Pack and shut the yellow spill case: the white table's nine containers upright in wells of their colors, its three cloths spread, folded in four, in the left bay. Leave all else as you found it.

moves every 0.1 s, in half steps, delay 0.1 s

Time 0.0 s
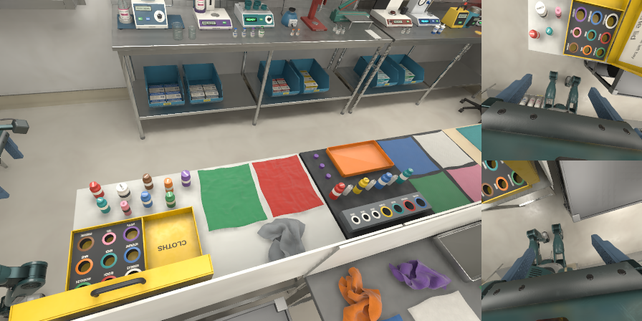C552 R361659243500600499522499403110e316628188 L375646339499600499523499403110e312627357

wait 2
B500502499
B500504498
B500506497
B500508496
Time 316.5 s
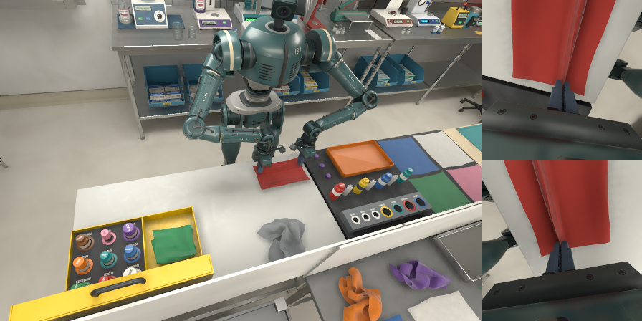C552 R554740423503599490528490404006e479675423 L607740439503599490472510595008e669665480

R500498500516498506500 L500498500515500504500
R500498500515500504523 L500498500515500504523
R500498500515500504500 L500498500516500503500
R502498501515500504521 L500498500516500503521
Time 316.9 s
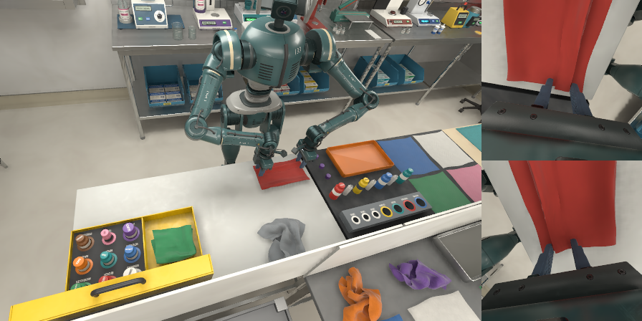C552 R554740423499600503528503404039e481674422 L607740439499600502472497596039e668664478

R500498500515500504500 L500498500515500504500
R500498500513500503500 L500498500512500505500
R500498503 L500498503507500504500
R499498504 L499500504
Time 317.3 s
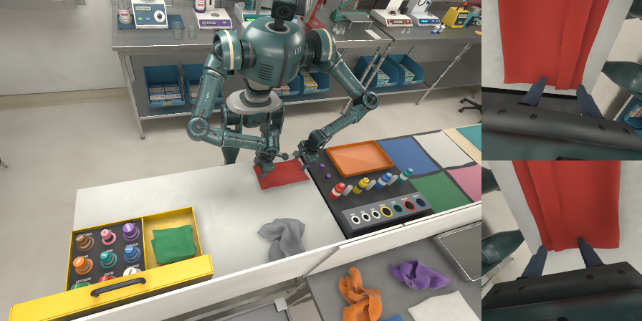C552 R554739423496599512528513405060e483674421 L607739439496599512472487595060e667664476

R495500512 L497500513
R494500519 L494500519
R492500525 L494500526
R491500529 L493500530
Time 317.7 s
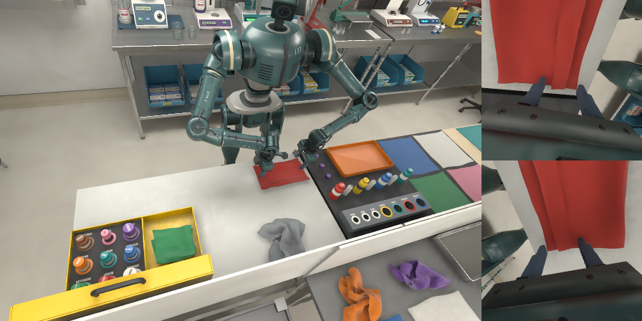C552 R554739426496599514528515405060e482675421 L607739442495599514472485595060e667664477

R488502532 L491500532
R490500533 L490500533
R490498533 L490500533
R491498532 L491498532
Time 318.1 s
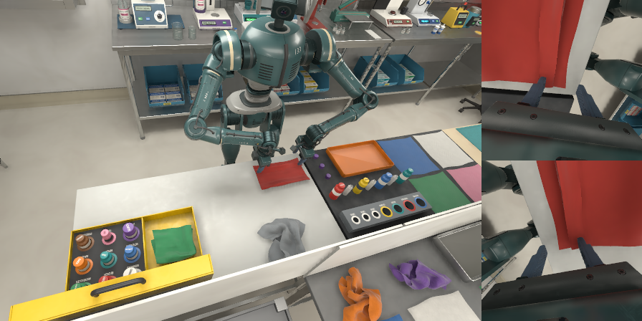C552 R551739433496599514528515405060e479676423 L605739449495599514472485595060e668665479

R490498533 L491496532
R490496533 L490496533
R491492529498500499500 L491492532498500499500e505496504
R492486528496500499500 L492486528494500498500
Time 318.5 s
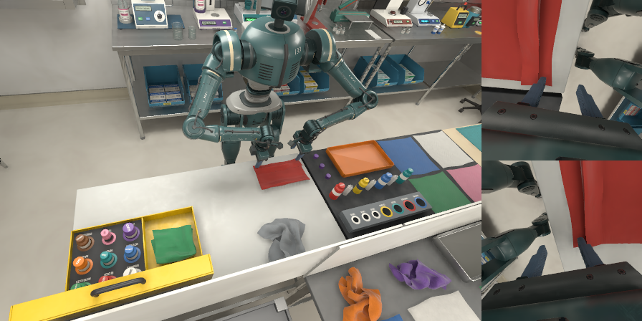C552 R550739439496599514528515405060e478677425 L603739455495599514472485595060e669666482

R495476522491500498500 L494474519491500498500
R497464513490500497500 L497466513490500497500
R500452497487500497500e500480487 L501454498488500495500
R506448481487500497500e506474481 L506448481487500497500
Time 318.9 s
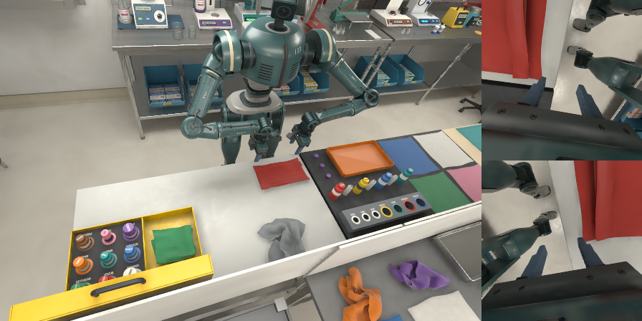C552 R548734444497600509528510405060e476676425 L601734460497599510472490595060e671664483

R509450468490500497500 L509448468490500497500
R512454461493500499500 L512454461493500496500
R511462459 L511464459
R510474467 L510476467
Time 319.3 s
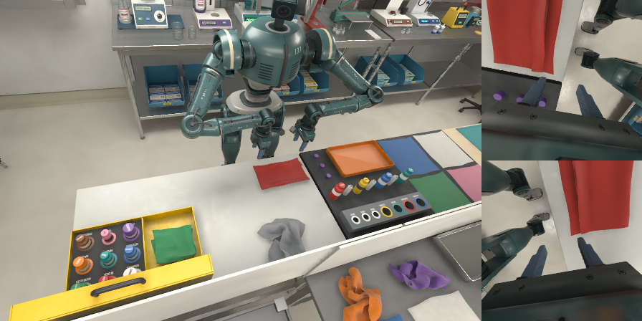C552 R550722439500600500528500404060e477671421 L603722455500600500472500596060e672659481

R506488481 L506486481
R502496494
hold
hold
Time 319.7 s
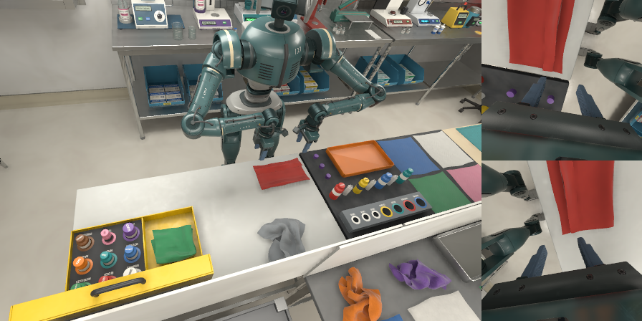C552 R551719434499600500528500404060e478669419 L604719450500600500472500596060e673656480

R503504497498508499500 L498504496500508500500
R505506494498516499500 L498506490500516500500
R508510491500526500500 L498510487500526500500
R512512489500532500500 L497512485500532500500
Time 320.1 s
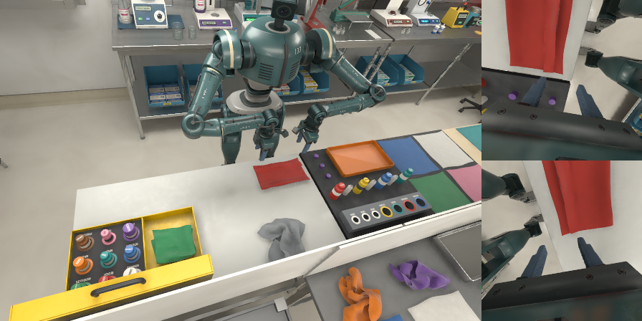C552 R551719434500600500525500403060e478669419 L604719449500600500475500597060e672656479

R513512488500534500500 L497512482500534500500
R513512488500534500500 L496512481500536500500
R512514486500536500500 L496514481500536500500
R512514486500536500500 L496512483500534500500
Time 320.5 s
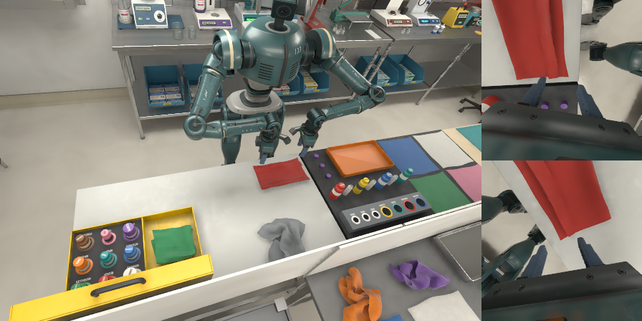C552 R554722431500600500498500400060e481672420 L603722445500600500502500600060e670656476

R513512488500534500500 L496512483500534500500
R513512488498534499500 L497512482500534503500
R512512486498536499500 L497512482500536503500
R513512488500536500500 L497512482500536500500
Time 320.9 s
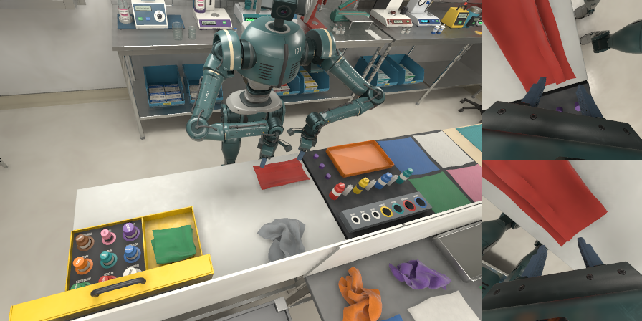C552 R557725428500600500472500404060e483675422 L603725441500600500528500596060e669656474

R513512488500534500500 L494512482500534500500
R510512488500534500500 L496512483500534500500
R509510489500534500500 L496510486500534500500
R508510491500534500500 L498510487500534500500
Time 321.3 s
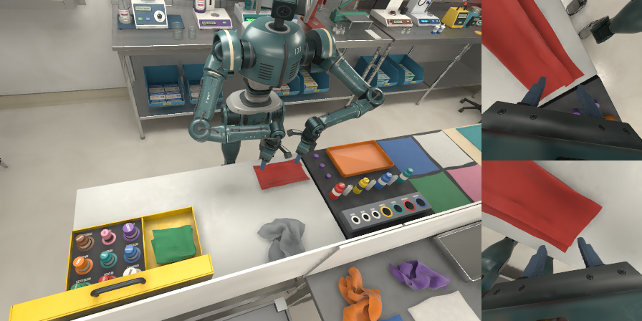C552 R560727425500600500448500415060e485678423 L602728437500600500552500585060e667656471

R509510492498534499500 L499510489500536500500e493490486
R509512492498536499500 L498512487500536500500
R512516489500536500500e509508505 L496516483500534500500
R513522488500534500500 L497522482500534500500
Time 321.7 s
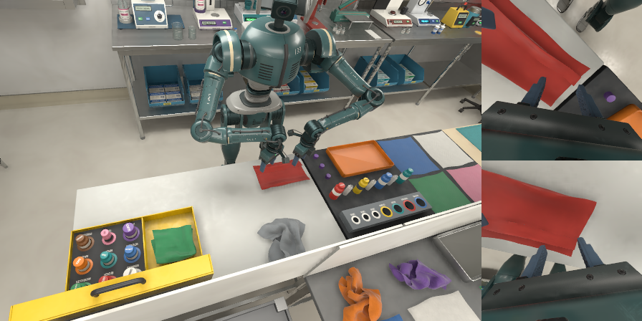C552 R562730423500600500427500432060e487681425 L601730435500600500573500568060e665655468

R513526488500534500500 L496526483500534500500
R511526491500534500500 L496526486500534500500
R508524491500534500500 L496524489500536500500
R506522492500534500500 L498522490500534500500
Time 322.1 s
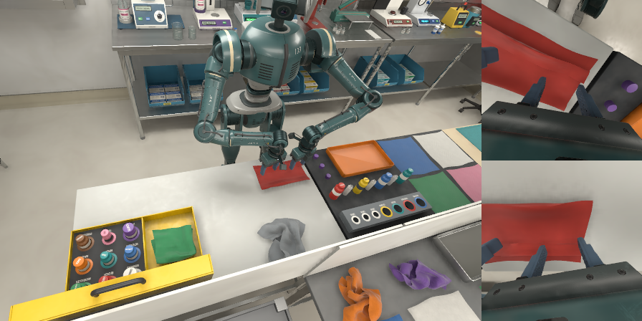C552 R564735420500600500412500453060e490684427 L600735431500600500588500547060e662655466

R507516495498526499500 L499518492500526500500
R504512498498518499500 L498512496502516501500
R501512498 L498512499500508500500
R500514500500502500500 L499514502
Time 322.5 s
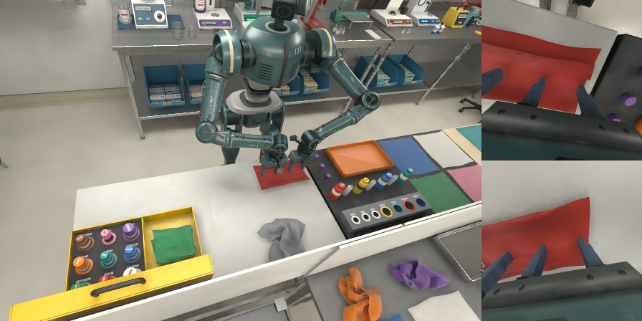C552 R565739419500600500404500471060e491686429 L600739429500600500596500529060e660656464

R499512504 L499512504
R498508509 L499506507
R496504515 L497502513
R494502519 L494500519
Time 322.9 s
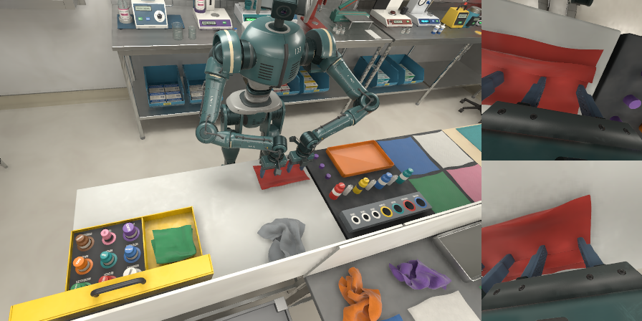C552 R565741420500600500404500472060e491687430 L600741430500600500596500527060e660658464

R493500523 L492500525
R492500528 L492500528
R491500529 L493500530
R491500529 L494500529
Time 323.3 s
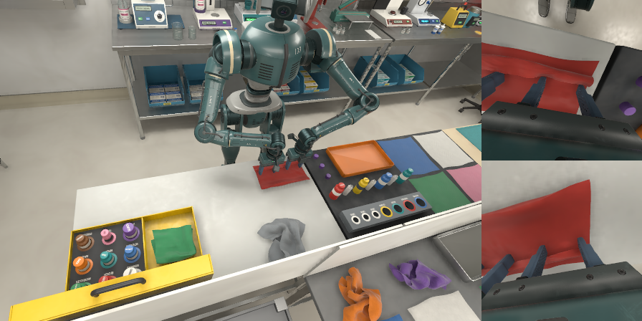C552 R564741425500600500404500472060e489688432 L598741435500600500596500528060e661658466

R492500528 L492500528
R492500525 L492500525
R496500515 L496500515
R499500504
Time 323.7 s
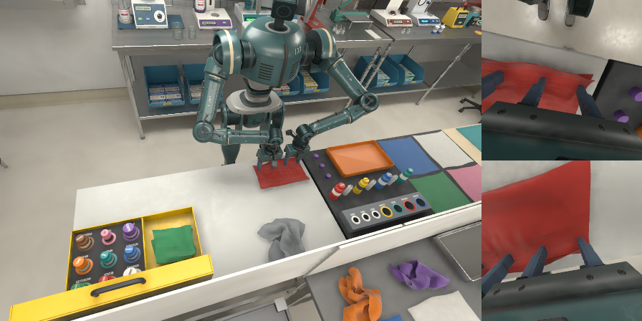C552 R562741431500600500404500472060e487690434 L597741441500600500596500528060e661659467

hold
L500500500
R499500502 L499500502
R497498510 L497500510500500503500
R494498519 L494500519
